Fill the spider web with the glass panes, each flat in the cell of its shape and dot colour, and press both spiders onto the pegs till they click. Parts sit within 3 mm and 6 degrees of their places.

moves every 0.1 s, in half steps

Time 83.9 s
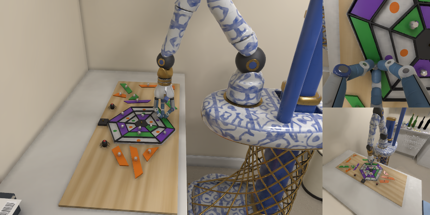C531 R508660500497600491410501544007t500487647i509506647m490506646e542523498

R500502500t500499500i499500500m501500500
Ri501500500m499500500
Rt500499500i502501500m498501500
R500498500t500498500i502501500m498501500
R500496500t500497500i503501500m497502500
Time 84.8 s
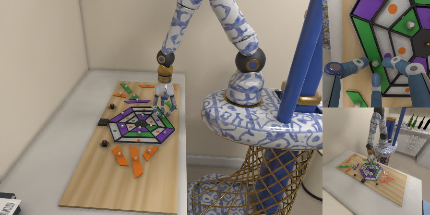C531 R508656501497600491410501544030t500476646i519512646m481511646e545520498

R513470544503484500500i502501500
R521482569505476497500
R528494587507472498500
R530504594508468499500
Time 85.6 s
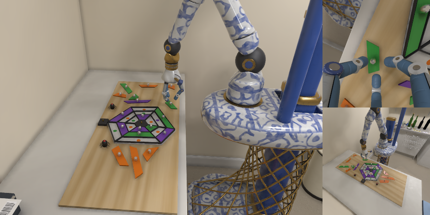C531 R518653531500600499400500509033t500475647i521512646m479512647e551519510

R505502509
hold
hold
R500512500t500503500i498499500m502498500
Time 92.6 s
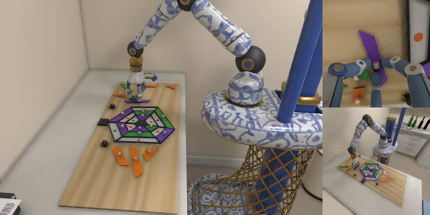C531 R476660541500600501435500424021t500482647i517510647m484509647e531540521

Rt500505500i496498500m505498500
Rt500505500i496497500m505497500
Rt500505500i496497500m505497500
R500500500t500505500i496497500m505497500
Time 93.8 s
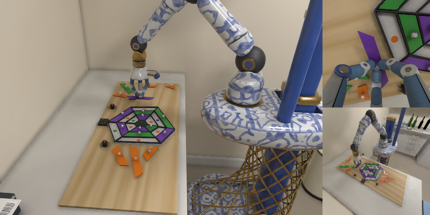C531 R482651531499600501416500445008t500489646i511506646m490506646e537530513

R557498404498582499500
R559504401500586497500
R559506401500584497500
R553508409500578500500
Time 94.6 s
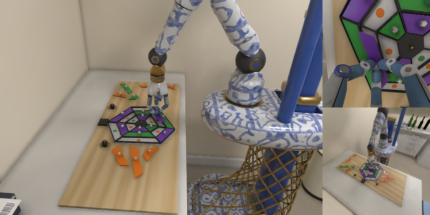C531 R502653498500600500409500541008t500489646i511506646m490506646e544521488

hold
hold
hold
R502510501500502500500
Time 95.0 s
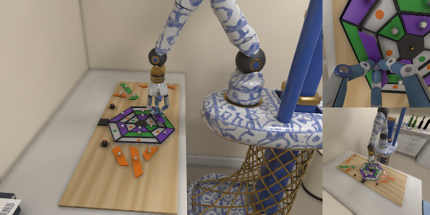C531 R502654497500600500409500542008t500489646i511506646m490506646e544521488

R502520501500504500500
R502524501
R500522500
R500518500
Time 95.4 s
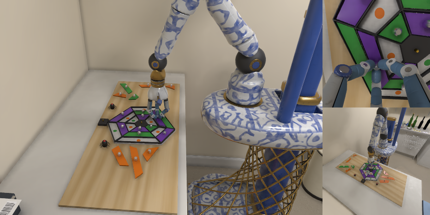C531 R502659497500600500410500543008t500489646i511506646m490506646e540524488

R500512500
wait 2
R502500501
hold
R500500500t500507497i493495496m507495496
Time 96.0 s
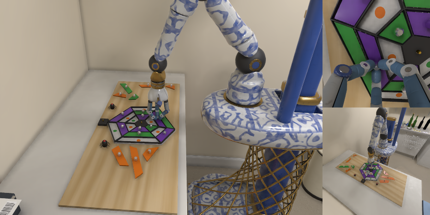C531 R502660497500600500410500543008t500489646i511506646m490506646e539525489

Rt500502499i497498499m503498499
R500502500t500499500i501500500m499500500
Rt500499500i501501500m499501500
Rt500498500i502501500m498501500
R500500500t500497500i502501500m498501500
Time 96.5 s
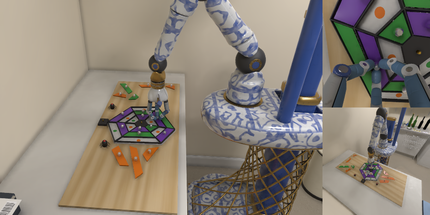C531 R502660497500600500410500543011t500487646i513507646m489507647e539525489

R500496500t500493500i505503500m494503500
R500488500t500487500i510506500m491505500
R500480503t500491500i507504500
R502470510500502500500
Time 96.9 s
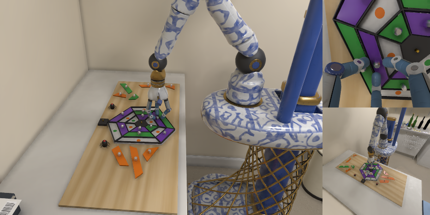C531 R502658498500600500410500543030t500476646i520511646m482511647e540524489

R507464523
R513468557500504500500
R520476590500508500500m499500500
R525486615500512500500
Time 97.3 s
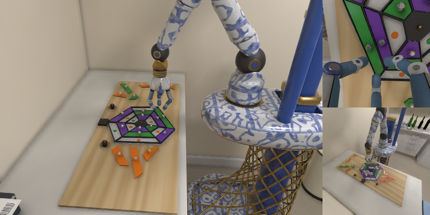C531 R505651510500600500411500547033t500475647i521512646m479512647e546520494

R527496625500512500500
R529500629500512500500
R530500632500512500500
R530502632501510498500e496518559
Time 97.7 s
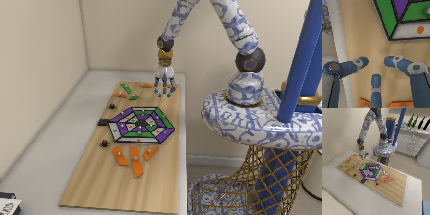C531 R511650538500600499416500555033t500475647i521512646m479512647e547521509

R528504631501510498500
R528506631502512501500
R529508629502512501500
R527510619503510500500
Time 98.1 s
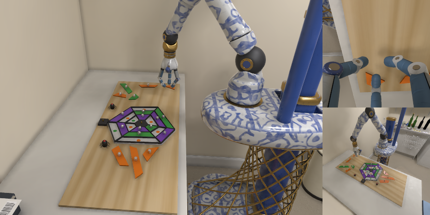C531 R518652567500600499421501561033t500475647i521512646m479512647e547527524

R522510600503508500500
R516508567502506501500
R508504535502504501500
hold
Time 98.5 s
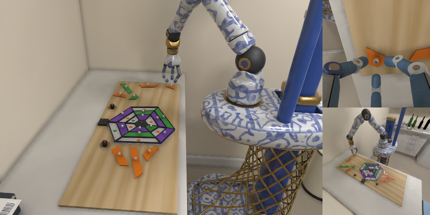C531 R521654583500600499424500565033t500475647i521512646m479512647e547532533

R499500502
hold
hold
R500512500t500505500i496498500m505497500
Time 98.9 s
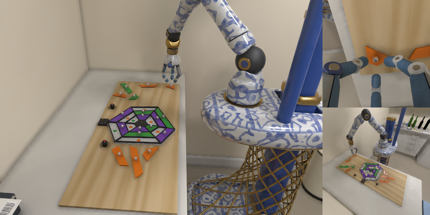C531 R521654583500600500424500565033t500476647i521512646m479512647e547532533

R502524501
R503530500t500505500i496498500m505497500
R501526498t500505500i496498500m505497500
R501520498t500505500i496498500m505497500
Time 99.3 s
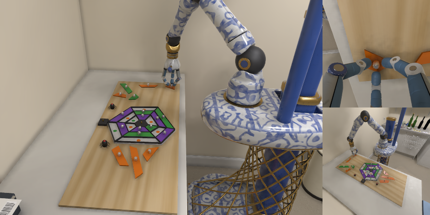C531 R521660583500600500424500565020t500482647i517509647m485509647e546535535

R500512500t500505500i496498500m505497500
Rt500505500i496498500m505497499
R500500500t500505500i496498500m505497499
Rt500505500i496497500m505497500
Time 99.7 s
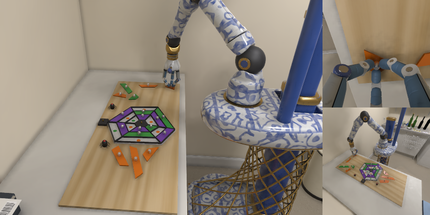C531 R521661583500600500424500565010t500488647i512507647m489506647e545536536

Rt500499500i496497500m501500500
Rt500503498i497498498m503498498
R500492500t500506497i493496496m507495495
R500480500t500508496i493496495m509495494
R496466492500502500500t500507497m508495495
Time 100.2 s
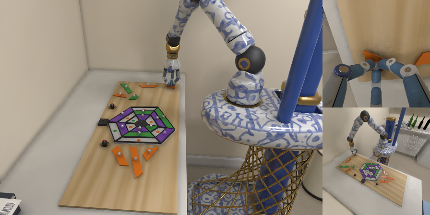C531 R521659583500600500424500565008t500488647i511506647m490506647e546535535

R491458480498504499500
R476462450498508499500m507495496
R463472421500512500500
R452484400500516500500
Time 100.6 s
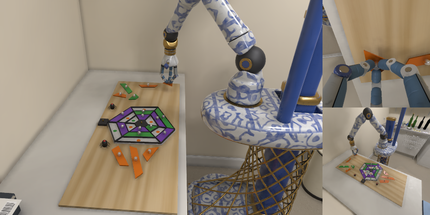C531 R516651573500600500428500570008t500488647i511506646m490506646e546529526

R447494390500518500500
R445500386500520500500
R444500385498520499500t500508496i491495495m509494495
R444500388498520499500t500509496i490495495m510493494
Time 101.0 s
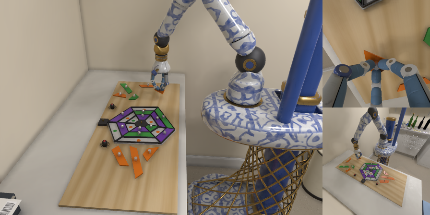C531 R504651548500600500439500579008t500488646i511506646m490506646e541526510

R446500389500518500500
R445500386500518500500
R445500386499520502500
R445500386499520502500m510492494
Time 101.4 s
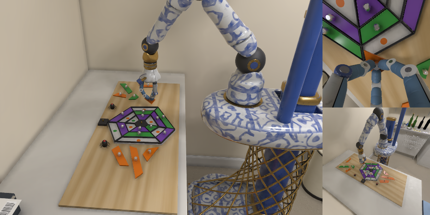C531 R492651523500600500452500587008t500489646i511507646m490506646e538526495

R445502386499520502500
R444506388500518500500
R446508389500518500500
R449508397499518502500
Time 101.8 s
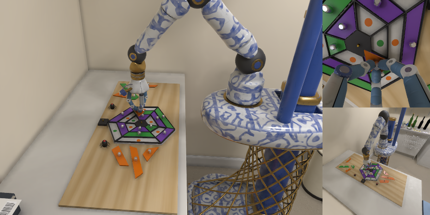C531 R480652497500600500465500594008t500489646i511507646m490506646e534531480

R458506412499516502500e487526446
R473506442499510502500e492520462
R485504470499504502500t500506497i493496497m507494496e495510483
R495502491
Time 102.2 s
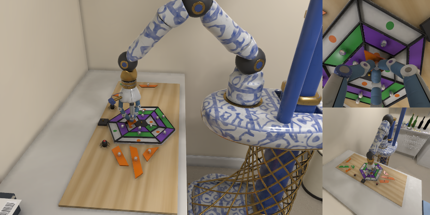C531 R473653484500600500472500596008t500489647i511507646m490506646e532535471

hold
hold
hold
R500508503500502500500
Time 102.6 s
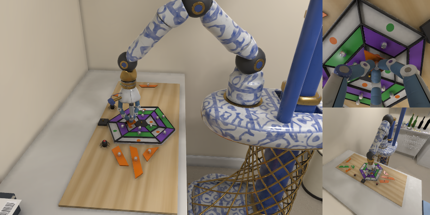C531 R473654483500600499473500596008t500488647i511507647m490506647e532535471

R500520503500504500500
R502524501
R502522501
R502518501
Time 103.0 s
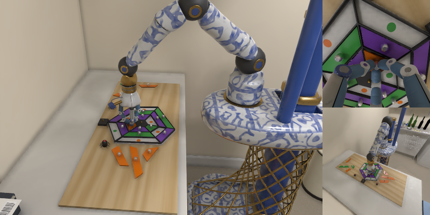C531 R473659484500600500474500597008t500488647i511507647m490506647e530538471

R500512500
R500506500
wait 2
R500502500t500505498i495496497m506496497
Rt500502499i498499499m502499499
Rt500499500i501500500m499500500
Rt500499500i501501500m499501500
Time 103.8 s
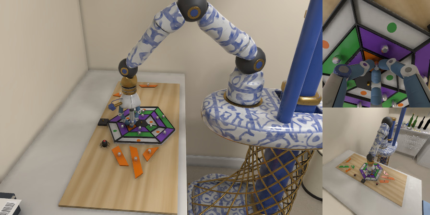C531 R473660484500600499474500597011t500487647i512507647m489506647e529538472

R500500500t500498500i502501500m498501500
R500496500t500497500i502501500m498501500
R500488500t500494500i505503500m495503500
R501480498t500490500i509505500m491505500
R499470492500504500500i507504500
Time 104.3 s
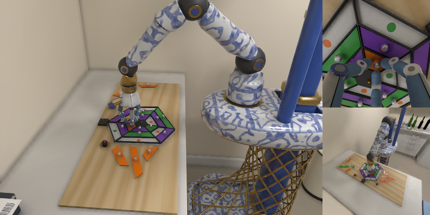C531 R473658484500600499474500597021t500481647i516510647m485509647e530537471

R497464482500508500500
R494468454500518500500
R491476426500530500500
R486488406500538500500
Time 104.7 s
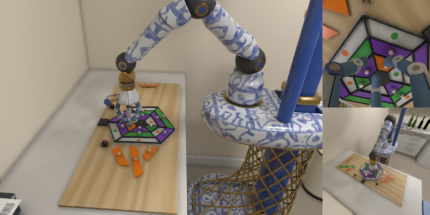C531 R472651474499600499488501599032t500476647i521512647m479512647e534535465

R485500395500542500500
R484506392500544500500
R484508392500544500500
R486510403500540500500
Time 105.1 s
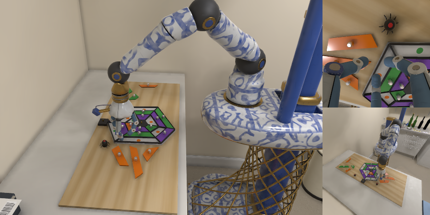C531 R469652450500600500521500598032t500476647i521512647m479512647e536542452

R488510416500534500500
R493506445499522502500
R497504472499512502500
R498502490
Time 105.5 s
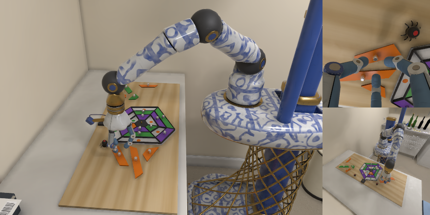C531 R467653437500600500538500592032t500476647i521512647m479512647e536548445

hold
hold
hold
hold
R500512500t500503500i498498500m503498500
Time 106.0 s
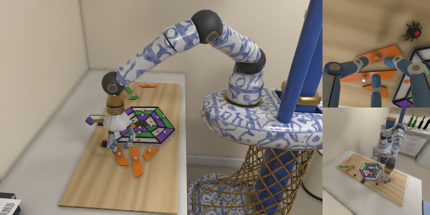C531 R467654437499600500538500592032t500476647i521512647m479512647e536548445

R500524503t500506500i496497500m505497500
R500530503i496497500
R500528500t500506500i495497500m505497500
R501520498t500506500i495497500m505497500
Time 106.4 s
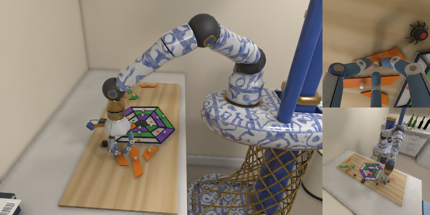C531 R467659437500600500538500592021t500482647i517510647m484509647e534551444

R500512500t500506500i495498500m505497500
Rt500506500i495497500m505497500
Rt500506500i495497500m505497500
Rt500501500i495497500m506497500
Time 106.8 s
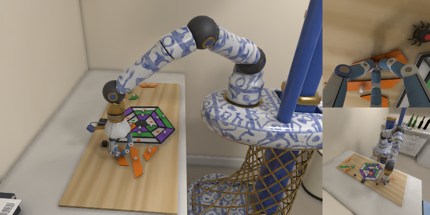C531 R467661437499600500538500592010t500488647i512507647m488506648e534552444

Rt500503498i497498498m504498498
Rt500506496i493496495m508496495
R500490500t500510495i489494493m511494492
R502478501t500510495i488494493m512493492
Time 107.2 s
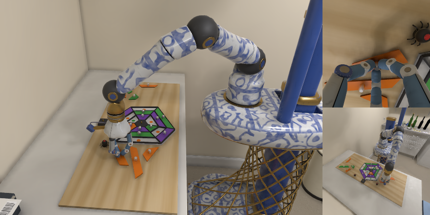C531 R467660437499600500538500592008t500489647i511506647m490506647e534552444

R504466511500496500500
R507458523500490500500
R513460554500478500500m511494494
R519472588500466500500
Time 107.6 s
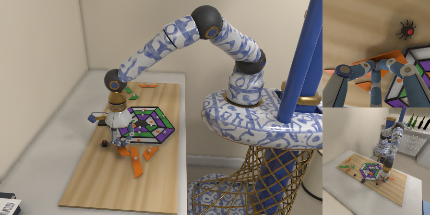C531 R468652443499600500530501595007t500489646i511506647m490506647e537544448

R526486611498456499500
R529494624500450497500
R531498628501448498500
R529500626501448498500
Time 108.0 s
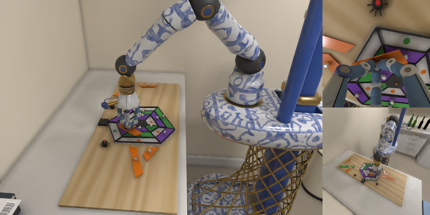C531 R474651469499600499494501600007t500490646i511507647m490506647e536534464

R529502626501448498500e495478570
R529504626500448500500e495482570
R531506628500448500500e494486577
R529506626501450498500e494490580
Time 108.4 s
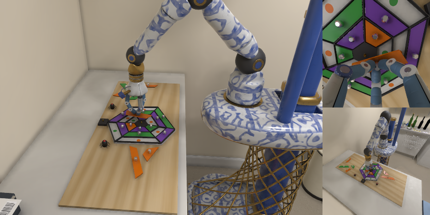C531 R481651498499600499456501590007t500490646i511507647m490506647e534530481

R526508614501454498500
R522508597500460500500
R514506565500472500500
R509504533503486500500
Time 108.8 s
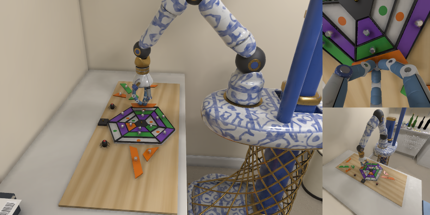C531 R485653519500600499432501573007t500490646i511507647m490506647e534529495

R504502511503494500500
hold
hold
hold
